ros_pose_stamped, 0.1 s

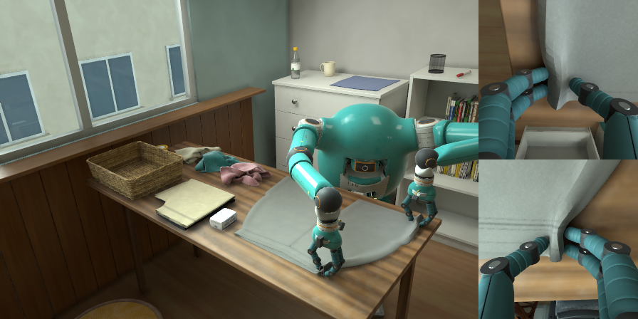R 712 -160 778, 0 -1 -100, 52 85 -1, 18, tips 0 -21 146, 12 15 147, -12 14 147. L 406 158 777, -1 -1 -100, -52 -85 1, 24, tips 0 22 145, 12 -19 146, -12 -19 146. Base. Camera 1670 -179 1557, -89 -21 -40, -20 98 -6
right_pose: {position: {x: 0.7116, y: -0.1597, z: 0.7776}, orientation: {x: 0.273, y: 0.962, z: -0.005, w: 0.003}}
right_gripper: {position: 0.0183}
right_thumb: {thumb_x: 0.0000, thumb_y: -0.0206, thumb_z: 0.1455}
right_index: {index_x: 0.0115, index_y: 0.0154, index_z: 0.1471}
right_middle: {middle_x: -0.0115, middle_y: 0.0141, middle_z: 0.1468}
left_pose: {position: {x: 0.4056, y: 0.1585, z: 0.7770}, orientation: {x: 0.963, y: -0.270, z: -0.003, w: 0.004}}
left_gripper: {position: 0.0242}
left_thumb: {thumb_x: 0.0000, thumb_y: 0.0220, thumb_z: 0.1447}
left_index: {index_x: 0.0115, index_y: -0.0191, index_z: 0.1464}
left_middle: {middle_x: -0.0115, middle_y: -0.0194, middle_z: 0.1463}
base: {forward: 0.0000, left: 0.0000, turn_left: 0.000}

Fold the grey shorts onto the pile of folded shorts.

right_pose: {position: {x: 0.7109, y: -0.1615, z: 0.7747}, orientation: {x: 0.272, y: 0.962, z: -0.002, w: 0.003}}
right_gripper: {position: 0.0120}
right_thumb: {thumb_x: 0.0000, thumb_y: -0.0203, thumb_z: 0.1458}
right_index: {index_x: 0.0115, index_y: 0.0089, index_z: 0.1471}
right_middle: {middle_x: -0.0115, middle_y: 0.0087, middle_z: 0.1469}
left_pose: {position: {x: 0.4038, y: 0.1571, z: 0.7740}, orientation: {x: 0.963, y: -0.270, z: -0.004, w: 0.001}}
left_gripper: {position: 0.0180}
left_thumb: {thumb_x: 0.0000, thumb_y: 0.0190, thumb_z: 0.1457}
left_index: {index_x: 0.0115, index_y: -0.0151, index_z: 0.1464}
left_middle: {middle_x: -0.0115, middle_y: -0.0154, middle_z: 0.1463}
base: {forward: -0.0001, left: 0.0001, turn_left: 0.000}
